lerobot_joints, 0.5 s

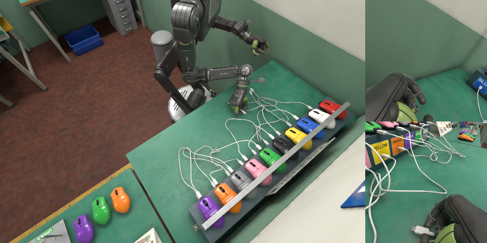R joints 2 2 -13 105 -45 -104 124, 406 -297 -2, 46 -19 -87, -40 -92 0, 1, tips 19 33 106, 19 56 109, 7 43 69, -10 40 62, -21 40 56. L joints -18 16 -24 128 -15 -39 95, 402 73 90, 50 -73 -47, -82 -57 0, 9, tips 18 -29 107, 17 -64 108, 6 -43 74, -10 -41 66, -22 -39 59. Torso joints 455. Base. Camera 358 -887 855, -24 42 -87, 91 41 -5
{"right_j1.pos": 1.5, "right_j2.pos": 2.3, "right_j3.pos": -13.2, "right_j4.pos": 105.3, "right_j5.pos": -44.8, "right_j6.pos": -103.9, "right_j7.pos": 124.5, "right_grip.pos": 1, "right_thumb_x.pos": 18.7, "right_thumb_y.pos": 33.3, "right_thumb_z.pos": 105.8, "right_index_x.pos": 18.7, "right_index_y.pos": 56.3, "right_index_z.pos": 109.4, "right_middle_x.pos": 6.6, "right_middle_y.pos": 43.2, "right_middle_z.pos": 69.4, "right_ring_x.pos": -9.7, "right_ring_y.pos": 40.4, "right_ring_z.pos": 61.7, "right_little_x.pos": -20.7, "right_little_y.pos": 39.8, "right_little_z.pos": 55.6, "left_j1.pos": -18.0, "left_j2.pos": 16.2, "left_j3.pos": -23.9, "left_j4.pos": 127.6, "left_j5.pos": -14.9, "left_j6.pos": -39.3, "left_j7.pos": 94.8, "left_grip.pos": 10, "left_thumb_x.pos": 17.5, "left_thumb_y.pos": -29.5, "left_thumb_z.pos": 106.5, "left_index_x.pos": 17.5, "left_index_y.pos": -64.4, "left_index_z.pos": 108.1, "left_middle_x.pos": 6.5, "left_middle_y.pos": -43.3, "left_middle_z.pos": 73.9, "left_ring_x.pos": -10.2, "left_ring_y.pos": -40.6, "left_ring_z.pos": 66.2, "left_little_x.pos": -21.8, "left_little_y.pos": -39.4, "left_little_z.pos": 59.3, "t1.pos": 455.4, "forward.pos": 0.0, "left.pos": 0.0, "turn_left.pos": 0.0}

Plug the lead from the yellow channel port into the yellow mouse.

{"right_j1.pos": 2.1, "right_j2.pos": 2.4, "right_j3.pos": -13.0, "right_j4.pos": 106.5, "right_j5.pos": -45.1, "right_j6.pos": -105.6, "right_j7.pos": 122.8, "right_grip.pos": 0, "right_thumb_x.pos": 19.3, "right_thumb_y.pos": 46.8, "right_thumb_z.pos": 99.5, "right_index_x.pos": 22.3, "right_index_y.pos": 39.2, "right_index_z.pos": 98.6, "right_middle_x.pos": 6.6, "right_middle_y.pos": 43.2, "right_middle_z.pos": 64.6, "right_ring_x.pos": -9.6, "right_ring_y.pos": 41.1, "right_ring_z.pos": 57.4, "right_little_x.pos": -21.0, "right_little_y.pos": 40.6, "right_little_z.pos": 52.6, "left_j1.pos": -18.0, "left_j2.pos": 16.2, "left_j3.pos": -23.9, "left_j4.pos": 127.6, "left_j5.pos": -14.9, "left_j6.pos": -39.3, "left_j7.pos": 94.8, "left_grip.pos": 10, "left_thumb_x.pos": 16.9, "left_thumb_y.pos": -29.9, "left_thumb_z.pos": 106.7, "left_index_x.pos": 17.4, "left_index_y.pos": -64.1, "left_index_z.pos": 108.1, "left_middle_x.pos": 6.5, "left_middle_y.pos": -43.4, "left_middle_z.pos": 73.7, "left_ring_x.pos": -10.3, "left_ring_y.pos": -40.6, "left_ring_z.pos": 65.8, "left_little_x.pos": -21.5, "left_little_y.pos": -39.4, "left_little_z.pos": 59.0, "t1.pos": 455.3, "forward.pos": -0.1, "left.pos": 0.0, "turn_left.pos": 0.0}
